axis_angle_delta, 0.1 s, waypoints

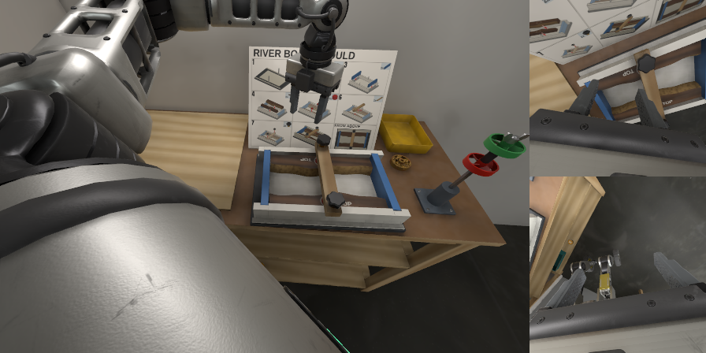R 371 -282 262, 0 0 -100, 0 -100 0, 110. L 476 293 191, 0 0 -100, 13 -99 0, 60. Base. Head 45 52. Camera 93 53 491, 43 44 -79, 71 -70 0

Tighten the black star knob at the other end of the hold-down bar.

right position: 0.0 0.1 0.0
left position: -2.4 2.8 1.0; rotation: 0.05 0.61 0.79 0.5
base: 0.0 0.0 0.0
head: -0.3 -0.1
